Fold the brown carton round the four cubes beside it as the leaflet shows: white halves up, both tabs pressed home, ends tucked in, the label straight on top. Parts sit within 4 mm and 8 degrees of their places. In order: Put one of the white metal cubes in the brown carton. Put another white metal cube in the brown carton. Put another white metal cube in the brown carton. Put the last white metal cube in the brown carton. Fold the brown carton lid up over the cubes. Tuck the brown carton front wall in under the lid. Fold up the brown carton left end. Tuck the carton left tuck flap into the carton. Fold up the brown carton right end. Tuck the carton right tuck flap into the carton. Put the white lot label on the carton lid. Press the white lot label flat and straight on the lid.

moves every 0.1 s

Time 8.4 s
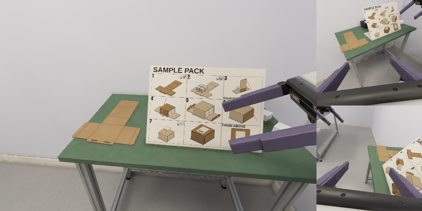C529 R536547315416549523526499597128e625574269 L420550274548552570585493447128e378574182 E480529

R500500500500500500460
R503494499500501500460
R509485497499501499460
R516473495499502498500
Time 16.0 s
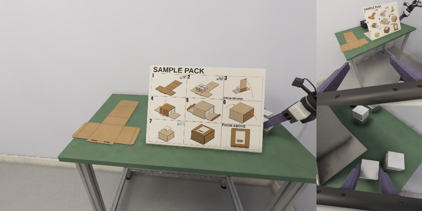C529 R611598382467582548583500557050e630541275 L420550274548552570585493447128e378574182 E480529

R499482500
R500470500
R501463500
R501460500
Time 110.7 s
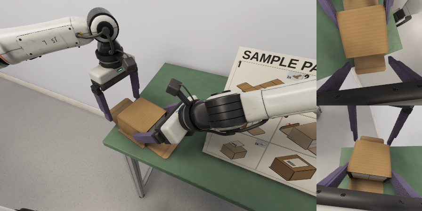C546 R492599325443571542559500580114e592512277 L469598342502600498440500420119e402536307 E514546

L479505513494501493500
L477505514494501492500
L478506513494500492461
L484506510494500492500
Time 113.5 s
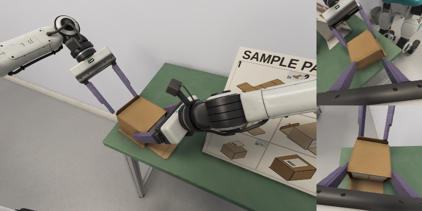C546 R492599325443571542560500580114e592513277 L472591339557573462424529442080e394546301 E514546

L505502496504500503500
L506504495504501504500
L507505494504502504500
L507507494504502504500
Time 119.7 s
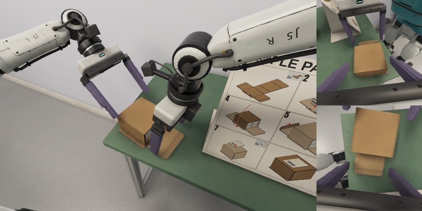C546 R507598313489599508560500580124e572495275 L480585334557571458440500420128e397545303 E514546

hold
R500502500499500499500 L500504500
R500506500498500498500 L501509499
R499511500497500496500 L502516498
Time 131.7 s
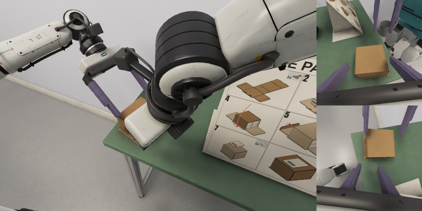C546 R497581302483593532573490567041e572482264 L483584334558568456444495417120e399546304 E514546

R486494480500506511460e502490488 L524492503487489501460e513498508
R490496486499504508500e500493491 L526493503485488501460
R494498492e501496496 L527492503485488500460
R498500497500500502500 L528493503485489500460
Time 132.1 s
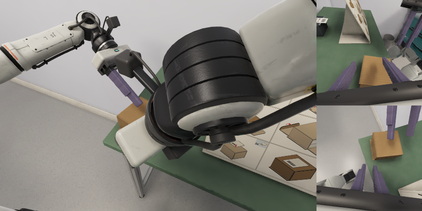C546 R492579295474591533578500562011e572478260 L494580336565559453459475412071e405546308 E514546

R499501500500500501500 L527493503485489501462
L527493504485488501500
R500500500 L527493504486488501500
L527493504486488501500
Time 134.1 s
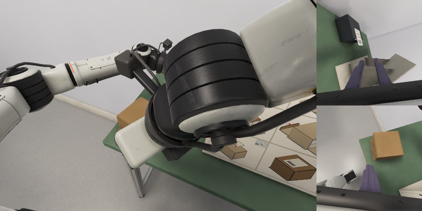C546 R492579295473591533578500562000e572478260 L553573346596521482518403485033e427555314 E514546

L526502506485489501500
L526503506485488501500
L525503506486488501500
L525502506486488501500
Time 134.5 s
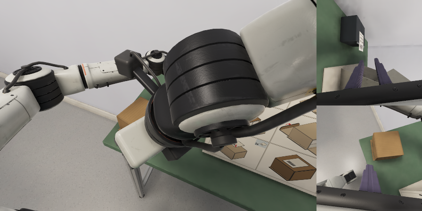C546 R492579295473591533578500562000e572478260 L564574349598519494520403511033e434554315 E514546

L525503506485488501500
L525503506485489501500
L521502506488490501500
L515502504492493501500
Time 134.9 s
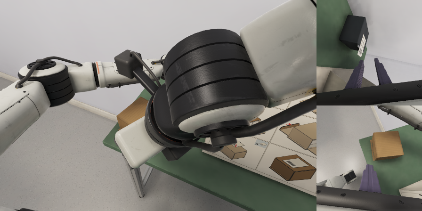C546 R492579295473591533578500562000e572478260 L575575352598520506517408534033e441551316 E514546

L508501502495496501500
L503501501
hold
hold
hold
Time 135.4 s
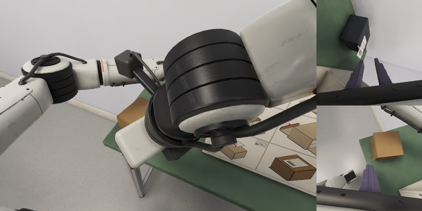C546 R492579295473591533578500562000e572478260 L577575352597521509516409539033e444549316 E514546

L500505500
L500511500
L500519500
L500523500
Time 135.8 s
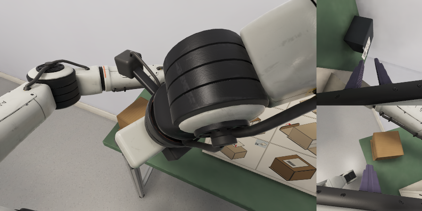C546 R492579295473591533578500562000e572478260 L577581352597521509517409539033e444553315 E514546

L504521500
L508516501
L512510502
L515506501
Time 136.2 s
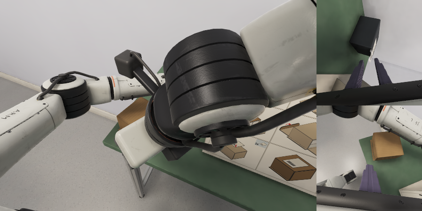C546 R492579295473591533578500562000e572478260 L581587353597521508517409539033e449559313 E514546

L516504501
L515503501
L513503501
L512502501500500500492
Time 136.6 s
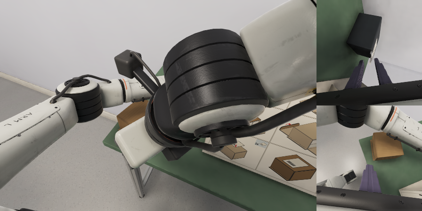C546 R492579295473591533578500562000e572478260 L587589353597521508517409539033e456560312 E514546

L508499501
L503496501
L501494501
L500495501500500500492
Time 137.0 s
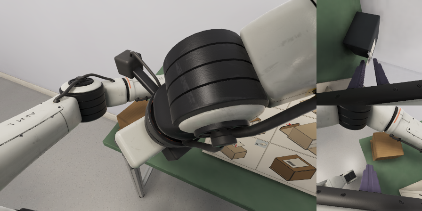C546 R492579295473591533578500562000e572478260 L589587354597521508517409539017e459559312 E514546

L500496501
L500497501500500500496
hold
hold
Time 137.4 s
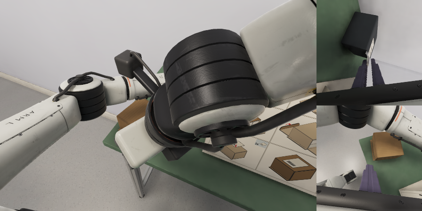C546 R492579295473591533578500562000e572478260 L589586354597521508517409539013e459558312 E514546

L500500500500500500495
hold
L500500500500500500497
hold
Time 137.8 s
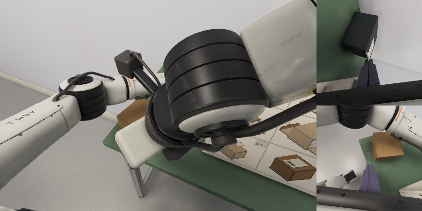C546 R492579295473591533578500562000e572478260 L589586354597521508517409539000e459558312 E514546

hold
hold
L500495498
L499489497
L496482495
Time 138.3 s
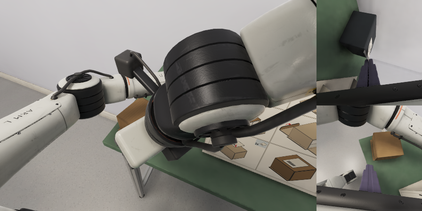C546 R492579295473591533578500562000e572478260 L589584353597521508517409539000e458557313 E514546

L492477496
L483478498500501500500
L474480500500502500500
L463483502500503500500
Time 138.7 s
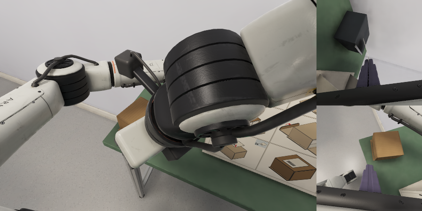C546 R492579295473591533578500562000e572478260 L582575352597521507517409539000e448549316 E514546

L455485502500504500500
L451487502499505500500
L450487502500505500500
L450490500500504500500
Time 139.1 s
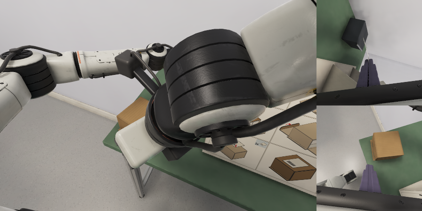C546 R492579295473591533578501562000e572478260 L561568353598522502519409538000e429545316 E514546

L450493497500504500500
L451495494500504499500
L452497492500504499500
L452501488500504500500
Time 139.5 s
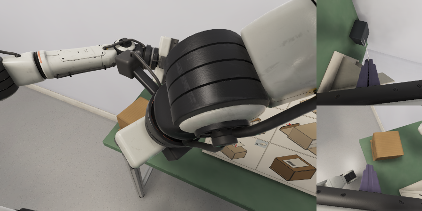C546 R492579295473591533578501562000e572478260 L539566351598521498520409537000e411545311 E514546

L452503485500504500500
L453506482499504500500
R501500501 L454509479499504500500
R506499507 L454510477500504500500
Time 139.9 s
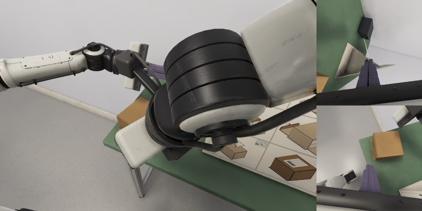C546 R492579295473591533578501562000e572478260 L519568343597521493522410536000e395546301 E514546

R511499515 L454511476500504500500
R518498524 L454513475500504500500
R524497532 L454513475500504500500
R526497535 L455512476500504500500
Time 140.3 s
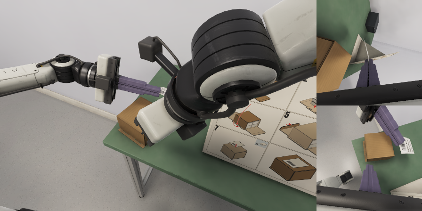C546 R499578305473591533578501562000e581483262 L499573332597522489524409535000e381546287 E514546

R524497535 L458511477
R519497534 L467509482500503500500
R513498534 L478506488
R506498533 L489504495
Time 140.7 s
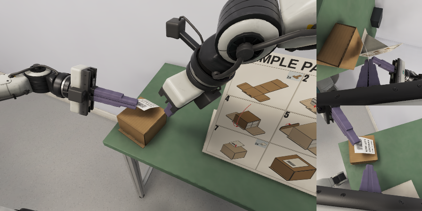C546 R507577318473591533578501562000e588490266 L485577325597521486525409534000e373544277 E514546

R498498531 L496501498
R490498530e483507514
R484499529
R480499528
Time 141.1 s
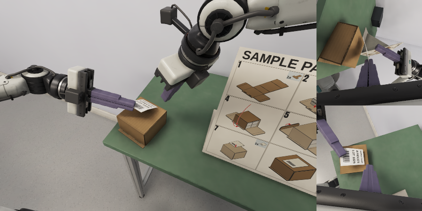C546 R504577334473591532578501562000e582495272 L483577324597522485525409534000e373544276 E514546

R479499526
R484500520
R490500513
R495499506
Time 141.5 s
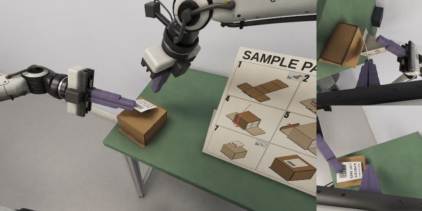C546 R497577342474591532578501562000e574499277 L483577324597522485525409534000e373544276 E514546

hold
hold
hold
L500503500
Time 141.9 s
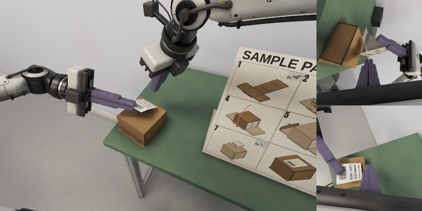C546 R496577343473591533578500562000e574499277 L483577324597522485525409534000e373544277 E514546

L500506500
L499509499
L498512499
L498513499
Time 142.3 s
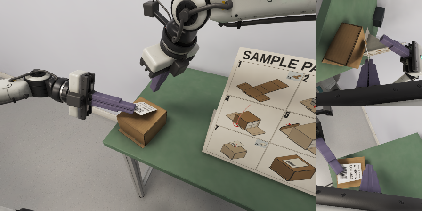C546 R496577343473591533578500562000e574499277 L483581324597522485525409534000e373545277 E514546

L498512499500501500500
L499509500
L499506500500500500500
hold
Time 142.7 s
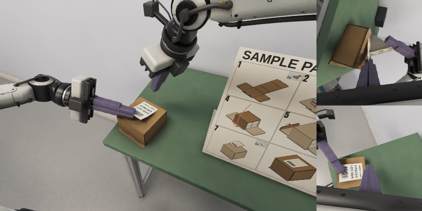C546 R496577343473591533578500562000e574499277 L482585323596521484525409534000e374547277 E514546

hold
hold
R498503499
R496507496
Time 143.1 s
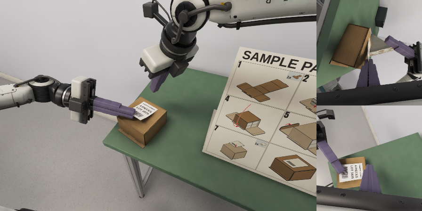C546 R496578342473591533578500562000e574499277 L482585323596521485525409534000e374547277 E514546

R492511493
R490514491
R489517491
R489517491
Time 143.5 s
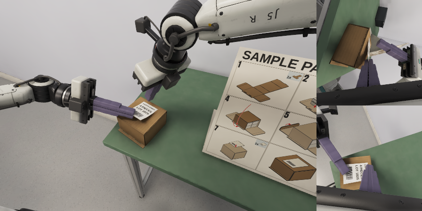C546 R492584338473591533578500562000e571499278 L482585323596521485525409534000e374547277 E514546

R491514493
R495511495
R498509498
R500507500
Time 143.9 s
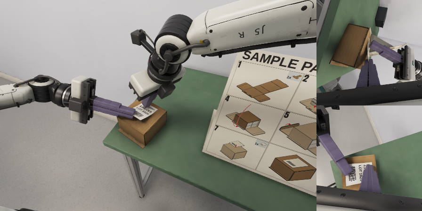C546 R490589337473591533578500562000e568500279 L482585323596521485525409534000e374547277 E514546

R500505500
hold
R500504500
hold
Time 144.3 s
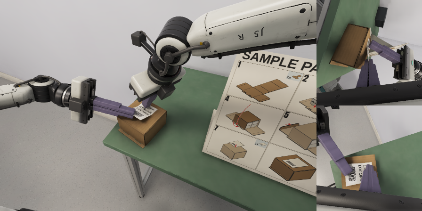C546 R490589337473590533578500562000e568500279 L482585324596521485525409534000e374547277 E514546

hold
L500500500500500500512
hold
hold
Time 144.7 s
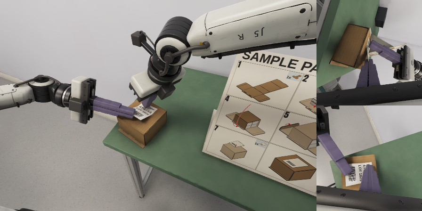C546 R490589337473590533578500562000e568500279 L482585324596521485525409534000e374547277 E514546

hold
hold
hold
L499500501
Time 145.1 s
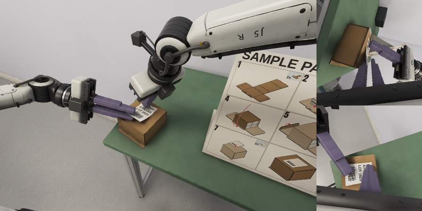C546 R490589337473590533578500562000e568501279 L482585323596521485525409534012e374547277 E514546

L497500501
L493499501
L490498501
L488498501
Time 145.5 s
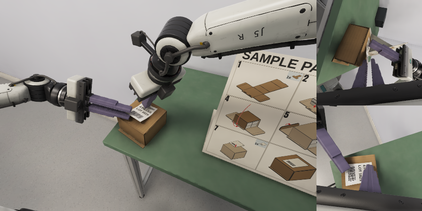C546 R490589337473590533578500562000e568501279 L479584324596521485525409534012e373546276 E514546

L488498500
L488498501
L487497502
L485493502500500500538
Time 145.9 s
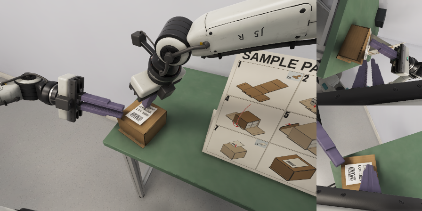C546 R490589337473590533578500562000e568501279 L473583324596522485526409534012e371544274 E514546

L482488504
L479483506
L478480507
R499501500 L478479508
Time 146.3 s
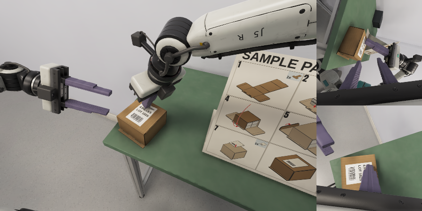C546 R490589337473590533578500562000e568501279 L464575326596522485526409534050e370542270 E514546

R499498499 L478480508
R496495496 L481483506
R494494492 L486487504
R492497489 L493493502
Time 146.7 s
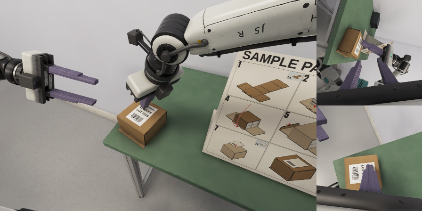C546 R488587334473591533578500562000e568499279 L457568328596522485526409534050e369540268 E514546

R492501489 L498497501
R494504492
R497507495 L500500500
R498506498
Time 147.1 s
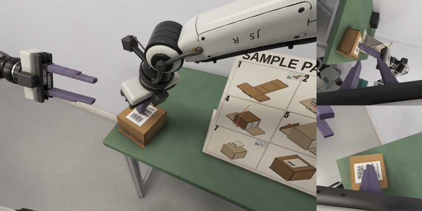C546 R486589331473591533578500562000e565498278 L456568329596522485526409534050e369540268 E514546

hold
R498501499
R497496497
R494494493e495493496
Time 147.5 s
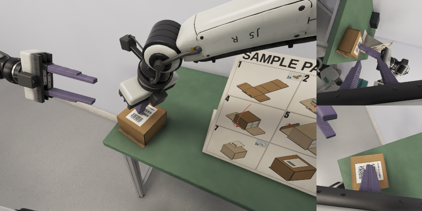C546 R485588330473591533578500562000e565498278 L456568328596522485525409534050e369540268 E514546

R492495490
R492500489
R494503492
R496506495
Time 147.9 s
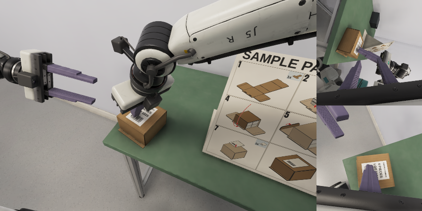C546 R482588326473591533578500562000e562495277 L456568328596522485525409534050e369540268 E514546

R498507497
R499505498
hold
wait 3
R500500499
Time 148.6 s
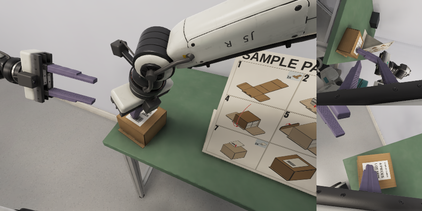C546 R481589326473590534578500562000e561495277 L456568329596522485525409534050e369540268 E514546

R500496499499500500540
R501489498500500500540
R504482497500500500540
R508476492500500500540
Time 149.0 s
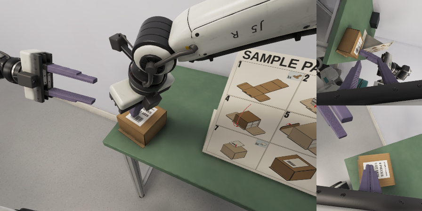C546 R482585325473591533578500562010e563493275 L456568328596521485525409534050e369540268 E514546

R512473487500500500540
R515471483500500500538
R515471483
R515472484
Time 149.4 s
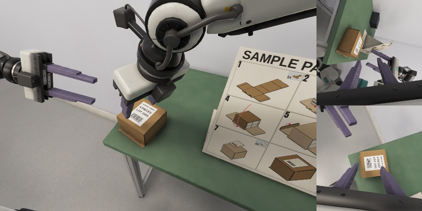C546 R488572318473590534578500562070e572486269 L456568329597521485525409534050e369540268 E514546

R514474484
R511480488
R507487493
R503494497
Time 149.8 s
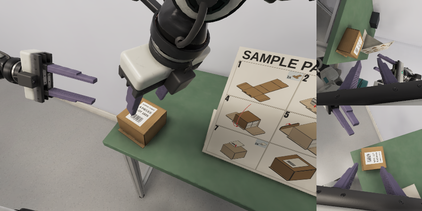C546 R493564313473590533578500562070e578483264 L456568329597521485525409534050e369540268 E514546

hold
R500500500
hold
hold
